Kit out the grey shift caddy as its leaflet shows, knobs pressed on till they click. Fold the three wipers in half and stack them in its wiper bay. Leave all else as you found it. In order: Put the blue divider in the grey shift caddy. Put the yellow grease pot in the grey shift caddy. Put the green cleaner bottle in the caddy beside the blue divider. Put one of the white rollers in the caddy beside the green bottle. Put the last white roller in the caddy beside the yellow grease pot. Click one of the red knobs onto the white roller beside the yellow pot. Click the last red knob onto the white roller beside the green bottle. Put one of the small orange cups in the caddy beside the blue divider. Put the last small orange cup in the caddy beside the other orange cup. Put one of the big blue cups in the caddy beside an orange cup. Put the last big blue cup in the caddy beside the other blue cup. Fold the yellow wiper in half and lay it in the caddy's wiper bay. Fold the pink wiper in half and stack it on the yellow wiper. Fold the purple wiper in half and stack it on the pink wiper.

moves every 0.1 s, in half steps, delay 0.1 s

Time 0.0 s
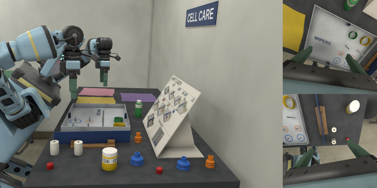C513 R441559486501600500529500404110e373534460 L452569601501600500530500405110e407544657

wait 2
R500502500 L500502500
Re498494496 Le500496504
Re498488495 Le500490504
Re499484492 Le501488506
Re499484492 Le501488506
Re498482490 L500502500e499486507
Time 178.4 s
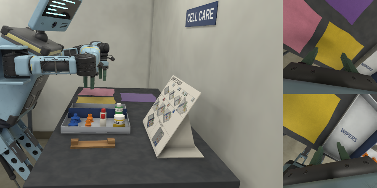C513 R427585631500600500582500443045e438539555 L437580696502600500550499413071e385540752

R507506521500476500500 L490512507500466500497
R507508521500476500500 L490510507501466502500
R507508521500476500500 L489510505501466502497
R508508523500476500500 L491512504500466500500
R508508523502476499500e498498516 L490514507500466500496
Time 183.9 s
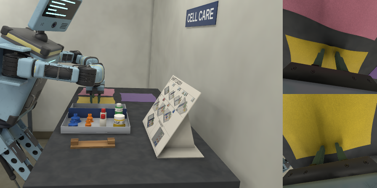C513 R433617650500600501599500512034e434556573 L427615703502600501599498513035e373550757

hold
R501500502 L501500502500500500500
hold
L500502500
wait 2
R500504500 L500504500
R500504500500500500496 L500504500500500500496
R500504500
hold
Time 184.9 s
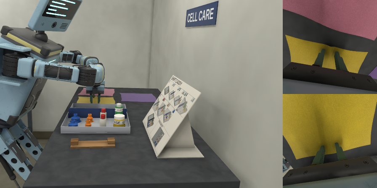C513 R434617650500600500599500511033e434555573 L427615703502600501599498513030e373550757

hold
R500504500500500500495 L500504500500500500495
hold
R502504499500500500497 L500504500498500501497
hold
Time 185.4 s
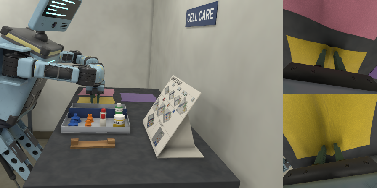C513 R433617650500600500599500511026e434556573 L427615703502600501599498513026e373550757

hold
R502504499500500500496 L500504500500500500496
hold
hold
R500504500500500500495 L500504500500500500495
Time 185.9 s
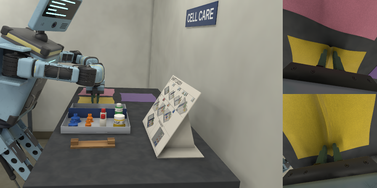C513 R433617650500600501599500512019e434556573 L427615703502600501599498513020e373550757

hold
R500504500500500500497 L500504500500500500497
hold
R500504500498500501497 L500504500501500502497
hold
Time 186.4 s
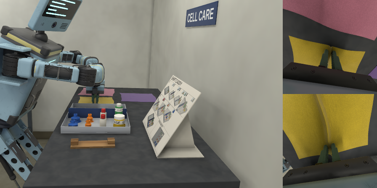C513 R434617650500600501599500511012e434556573 L427615703502600501599498513012e373550757

R499506498500500500497 L500504500498500501497
hold
R499504498498500501506 L500504500500500500506
hold
hold
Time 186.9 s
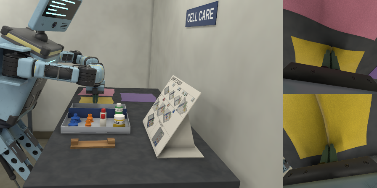C513 R434617650500600501599500511003e434556573 L427615703502600501599498513007e373550757

hold
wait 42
R500504500500500500497 L500504500500500500497
hold
hold
hold
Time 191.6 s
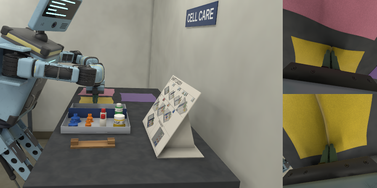C513 R434617650500600500599500511002e434555573 L427615703502600501599498513003e373550757

R500504500501500502497
L500504500498500501497
R500504500500500500500
R500504500500500500504 L500504500500500500500
L500504500500500500504
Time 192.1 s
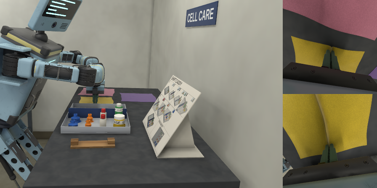C513 R434617650500600501599500511002e434556573 L427615703502600501599498513003e373550757

hold
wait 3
R500502500 L500502500
R500496500 L500496500
R500488500 L500488500
R500478500 L501478502
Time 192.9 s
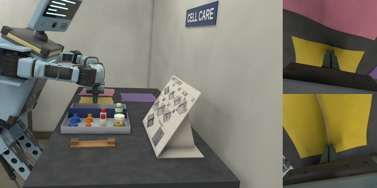C513 R434616650500600501599500511002e434556573 L427614703501600501599498513003e373550757

R499468498 L500468500
R499460498 L500460500
R500456500 L502456499
R500454500 L502454499
R498454501 L500454500
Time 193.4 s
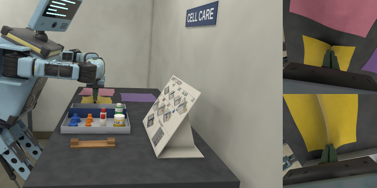C513 R434606650500600501599500511002e435551573 L427604703502600501599498513003e372548757

R500454500 L501452502
R500454500e501468502 L500454500
R500452500 L502454499
R500454500 L502452499
R500456500 L500452500
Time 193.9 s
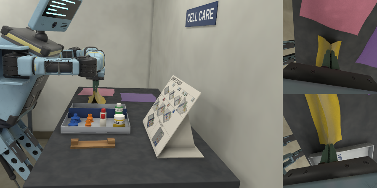C513 R434593650500600501599500511002e435543573 L427591703502600501599498513003e373544757

R500454500 L500454500
R500452500497500499500 L502454499
R500456500 L502456499e507478497
R500460500 L500460500e505482498
R500466500 L500466500e505490498
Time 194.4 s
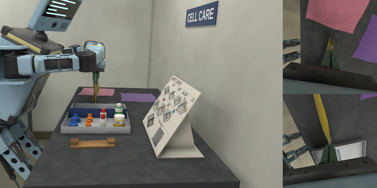C513 R434580650500600500599500511002e435537574 L427578703502600501599498513003e374540757

R500474500 L500474500
R500484500 L503482501
R500492500 L500492500
L500496500
R500498500
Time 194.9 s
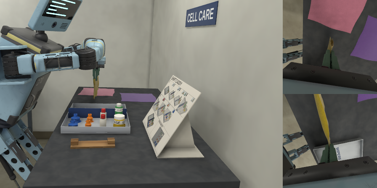C513 R433575650500600500599500511002e434534575 L427573703502600501599498513003e375538756

hold
hold
hold
hold
hold
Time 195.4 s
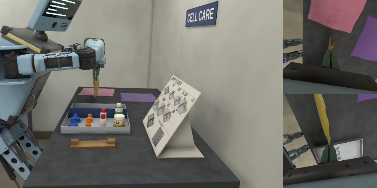C513 R433575650500600500599500511002e434533575 L427573703502600501599498513003e375538756

hold
hold
hold
hold
hold
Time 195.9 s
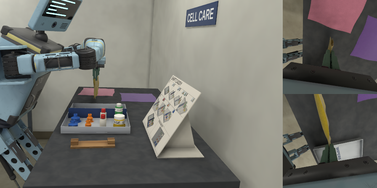C513 R433575650500600500599500511002e434533575 L427573703502600501599498513003e375538756

R499500498 L501500497500502500500
R500500496502502499500 L503500497
R499500492502504499500 L506500493500504500500
R497500488500506500500 L508500488500506500500
R495500485499508498500 L511500484501510497500
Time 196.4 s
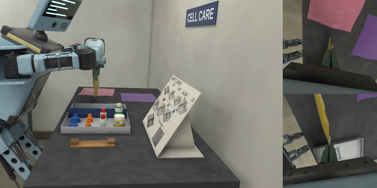C513 R433575649500600501600500509002e435534573 L428573701502600501599498510003e376538756

R495502478499510498500 L513500481501512497500
R495502474499514498500 L516500476499512498500
R493500470499516498500 L521502473499514498500
R491500469501516497500 L523502468501518497500
R491502465501518497500 L525502463500520496500
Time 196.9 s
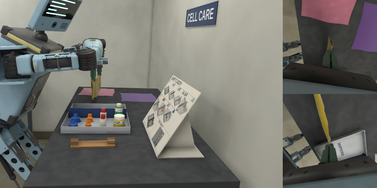C513 R431575642502600500600498497002e436534568 L432573695504600501600496498003e383538753

R489502461498522496500e504492465 L527502457500522496500
R488500457498524496500e504490463 L530502454498524496500e543492472
R487500455498526496500e503492462 L535502450498526496500
R489502455498528496500e500480461 L535500445498526495500
R489504455498528496500e496468462 L535502441498528495500
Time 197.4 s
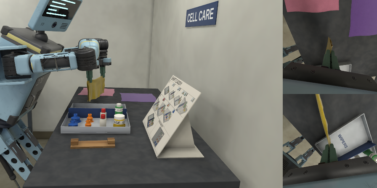C513 R428575631506600499597494475002e437532558 L441574682507600499597493476003e394537746

R488502457498528496500e496474462 L535502441498528495500
R488500457498528496500e496482467 L534502439498528496500
R489502459497528497500e499494468 L533504437498528496500
R489502459497528497500e499498472 L533502435498528495500
R489502461497528497500e498494470 L532502438498528495500
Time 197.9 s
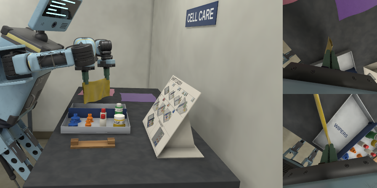C513 R425576619509600495586490450002e436527548 L450574665510599495587489451003e407537735

R490502463497528497500 L531502436498528495500
R493500464497528497500 L532502433496528495500
R493502464497528497500 L531502432497528497500
R494502466497528497500 L528502431497528497500
R494502466497528497500 L528502431496528495500
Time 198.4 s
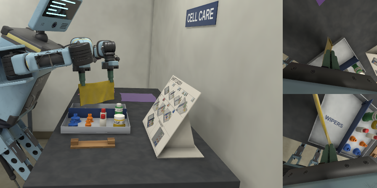C513 R422576609510599490570486430002e435525541 L458575647511599490570485430003e418538721

R494502467497528497500 L528502429496528495500
R497502469497526497500 L526502430496528495500
R497500469495526498500 L525502428496528495500
R498500470495528498500 L525502428495526498500
R500502470497528497500e487474481 L525500428495526498500
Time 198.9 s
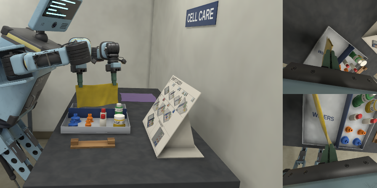C513 R421577601508598484549482415002e434524535 L466575627510598483549480415003e425539705

R500504471497526497500e484462479 L521500429497526497500
R499502474495524498500 L518502433497526497500
R501502478496522500500 L515504441497522497500
R503500481497522499500 L515500445495520498500
R503500483497520499500 L513500450497518497500
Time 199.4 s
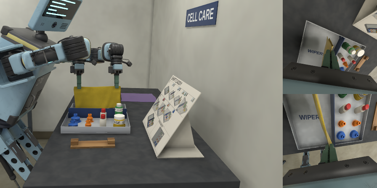C513 R421577594506597478527478406002e431519530 L471576609507597478528477407003e429539687

R503500483497516499500 L509500457497516497500
R502500486497512499500 L508500464497514499500
R501500488497512499500 L509500470497512499500
R503500492498510501500 L507500475499508498500
R502502495500506500500 L503500481499506498500
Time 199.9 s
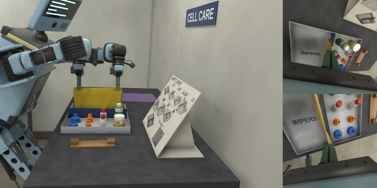C513 R422578590503597475514475404002e430518527 L473576598504597475514474404003e429539676

R500502496500504500500 L501502488
R501500497500504500500 L501500493498502501500
L503500497500502500500
R500500500 L502500499500502500500
L500500500
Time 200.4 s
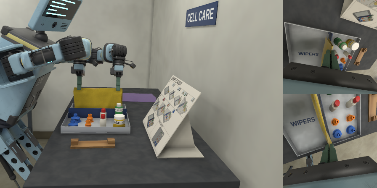C513 R422578589502597475511475404002e430519526 L474576595504597474511474404003e429539672

hold
hold
hold
hold
hold
hold
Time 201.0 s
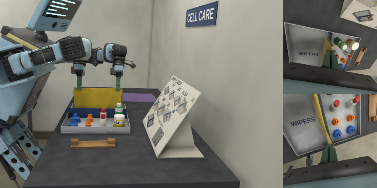C513 R422578589502597475511475404002e430519526 L474576595504596474511474404003e429539672

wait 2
R500502500 L500502500
R500504500 L500504500
R498510501 L500510500
R498514501 L500514500
R500518500498500501500 L501518502
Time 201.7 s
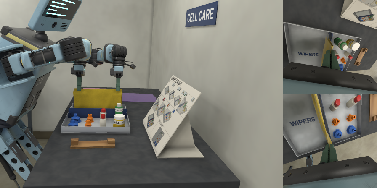C513 R422579589502597475511475404002e430519526 L473578595504597474511474404003e429540672

R500522500497500499500 L501522502497500499500
R499524503497500499500 L499524503
R499526507496500500500 L498526505496500500500
R499526512496500500500 L499526512494500501500
R498526516494500501500 L499526518493500499500
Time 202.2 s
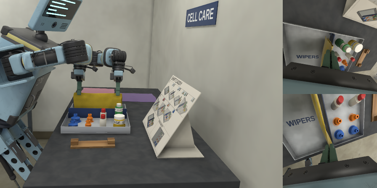C513 R422586590502596472511472405002e432522529 L473584596504596471511471405003e429544675

R498522521493500499500 L498524521493500499500
R497520523493500499500 L497522523494500501500
R497520523495500498500 L497518523493500499500
R497520523493500499500 L495518524493500499500
R495518524493500499500 L495518524493500499500
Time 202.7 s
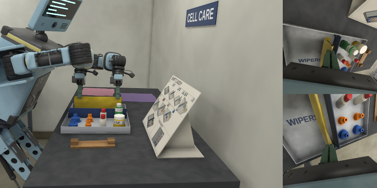C513 R421592596503594466511466407002e435525539 L473590603505594465511465407003e429550684

R495518524493500499500e504500544 L497520523494500501500
R497520523493500499500 L499520522493502499500
R499522522493500499500 L496522521493502499500
R499522522493500499500 L497522523491500500500
R496520521493500499500 L496522521491500500500
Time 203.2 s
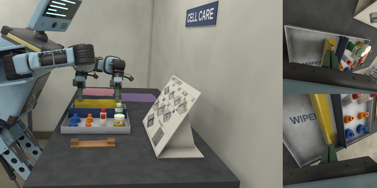C513 R421598602504591459511459409002e436527551 L472596609506591459510459409003e427555694

R496522521491500500500 L496522521491500500500
R496522521491500500500 L496522521491500500500
R496522521493500499500 L499522522493500499500
R496520521493500499500e493498544 L497522523493500499500
R496520521493500499500e490484546 L496520521493500499500
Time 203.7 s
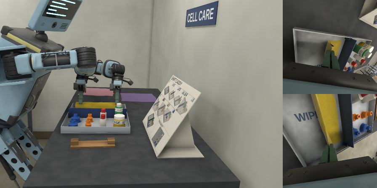C513 R420604608505588452510452413002e436531562 L471602615506588452510452413003e424561703

R497520523493500499500e490494546 L497520523493500499500
R499520522493500499500 L499520522491500500500
R498522521493500499500 L496522521491500500500
R497518519495500498500 L499516518493500499500
R497516517496500500500 L497518517496500500500
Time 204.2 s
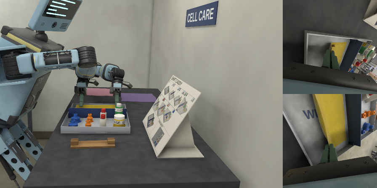C513 R419609614506584446510446416002e434532574 L471607621507584446509445417003e419567710

R498512514496500500500 L499514513496500500500
R498510510496500500500 L500510509496500500500
R499508507 L499506507
L499504503
L500502500
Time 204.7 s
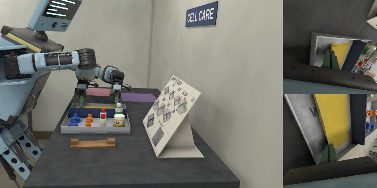C513 R419612617506582444510443418002e433535580 L470610624507582443510443418003e417570714

R500502500
hold
hold
R500498500498500501513 L500500500499500498513
hold
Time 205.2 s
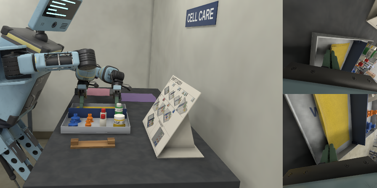C513 R419612617506582444510443418002e433535580 L470610624507582443509443418003e417570714

hold
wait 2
L501498502
R499498503 L499496503
R500496504 L500494504
R501492506 L500494504
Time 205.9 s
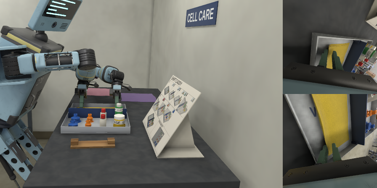C513 R419612617506582443510443419015e433535580 L470610624508582443509443419016e416570714

R499490507 L499490507
R498488510 L500488509
R499486512 L499484512
R499484512 L499484512e499484512
R497480512 L499480513
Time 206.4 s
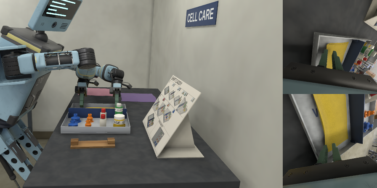C513 R418609620506582443510443419015e432534582 L470607626508582443509443419016e416568716

R497478512502500499500 L498478514501500502500
R499474512502498499500 L498474516501498502500
R500468511503496501500 L499470518503496501500
R500468509504494500500 L498468521505494502500
R501470506507492501500 L498470521507492501500
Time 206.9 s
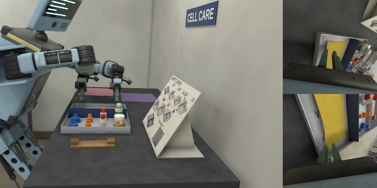C513 R418602623506583445511444418015e431530583 L470600631508583444511444418016e415564719

R502476504507490501500 L501474522507490501500
R502482504507490501508 L499482522509490500508
R502488505507490501500 L500488524510490502500
R502496505510490502513 L498496525508490503515
R504500505510488502500 L499500527508488503500
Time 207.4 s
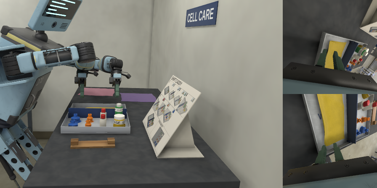C513 R418596624510587451519450416023e431526580 L469594637512587451519450415024e415558723

R505500502508486503508 L497500528510486502508
R505500502508484503500 L496500530510484502500
R505500502511482504507 L497502532511482504508
R509502500511480504500e506494478 L497502532511480504500
R511502500511480504500 L495502533511480504500
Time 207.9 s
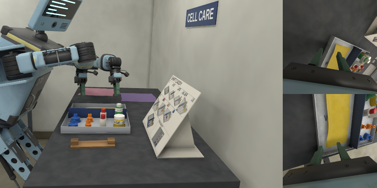C513 R420596625514591461532459415046e433526575 L469594645516591461532458415047e413556726

R513502499511478506500 L494502536511478506500
R515502500511476506500 L495502537511478506500
R519504498511476506500 L492504536510476509500
R519504498510474509500 L491504539510474509500
R519504498511472510500 L489504540512472508500
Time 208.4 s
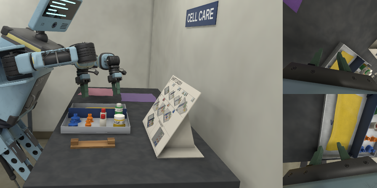C513 R424597625517595474552469420046e435526567 L467595655518595474552468421047e411554730

R522506499511470510500 L488506538513470510500
R526508499511470510500 L486508539512470512500
R530508500511470510500e505510461 L486508539512468512500
R529508500509470511500 L486508537509468511500
R527508501509470511500 L484508533509470511500
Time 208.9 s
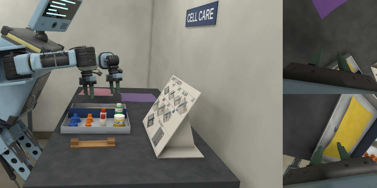C513 R430598625513599489575483436046e437530556 L464597665514598489575482437047e409552732

R525508502509472511500 L482510530507474512500
R525508502507476510500 L484506524507476510500
R523508503504478509500 L487508521505478511500
R521506504504480509500 L488506518504482509500
R515504504503484507500 L491506515503484507500
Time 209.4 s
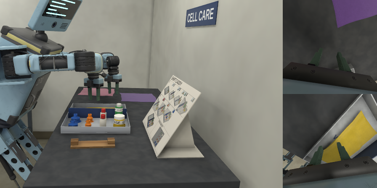C513 R437601625504600498590495456046e437535550 L459599673505600498590494457047e408551733

R512504501502488505500 L491504510502488505500
R507504501 L494504507502492504500
R505502502501496502500 L497502503501496502500
hold
hold
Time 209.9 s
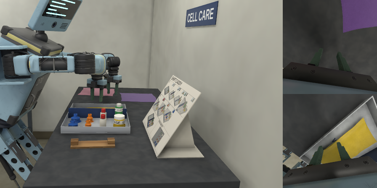C513 R440602625500600500594500466046e438537549 L458600676501600500594499466047e407551734

hold
B500501501
B501504504
B502509509
B503515514
B503519518
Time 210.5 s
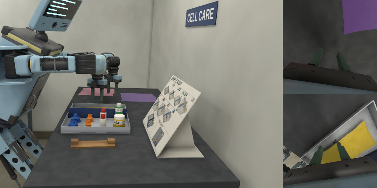C513 R441602628500600501594501467046e439537552 L457600679501600500595499467047e406551737

B504523521
B504527525
B505530528
B505532531
B506534533
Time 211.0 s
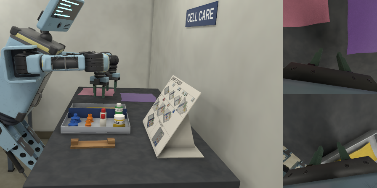C513 R440602651500600500597500475046e445537575 L452600703501600500597499476047e396551756

B506536534
B506537534
B506537535
B506537535
B505535533
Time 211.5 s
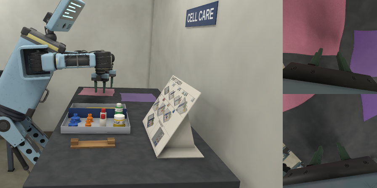C513 R436602685500600500599500488046e450537610 L441600738501600500599499489047e378551783

B505533531
B505530529
B505527526
B504524522
B504520519
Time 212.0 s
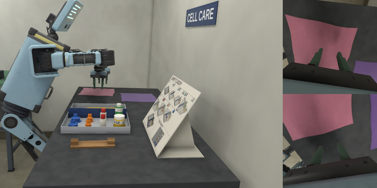C513 R428602714500600500600500500046e451537641 L427600767501600500600499500047e360551805

B503516515
B502511510
B501506505
hold
hold
